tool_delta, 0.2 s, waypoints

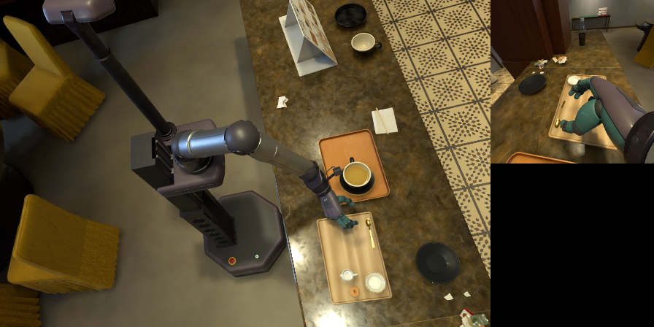R 99 1378 415, 66 75 -6, -4 -4 -100, 57, tips 15 11 124, 24 83 126, 6 83 125, -10 40 66, -22 39 60. Base. Camera 1532, -19 89 42, 98 21 0

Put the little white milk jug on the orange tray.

R470572492479506522501t500500500i500500500m500500500r500500500l500500500 B500500500
